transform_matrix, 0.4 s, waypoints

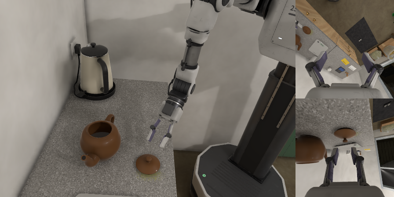R 658 -178 886, 74 19 -64, -25 97 0, 38. L 680 248 1266, 0 0 -100, 0 100 0, 96. Camera 1092 173 1477, -58 -55 -60, -72 69 7
right matrix: -0.620 -0.248 0.744 0.658 -0.161 0.969 0.189 -0.178 -0.768 -0.003 -0.641 0.886; gripper: 0.038
left matrix: -1.000 0.000 -0.002 0.680 0.000 1.000 0.000 0.248 0.002 0.000 -1.000 1.266; gripper: 0.096

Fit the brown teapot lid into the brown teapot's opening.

right matrix: -0.620 -0.257 0.742 0.655 -0.167 0.966 0.195 -0.178 -0.767 -0.003 -0.642 0.884
left matrix: -1.000 0.000 -0.001 0.680 0.000 1.000 -0.001 0.248 0.001 -0.001 -1.000 1.266
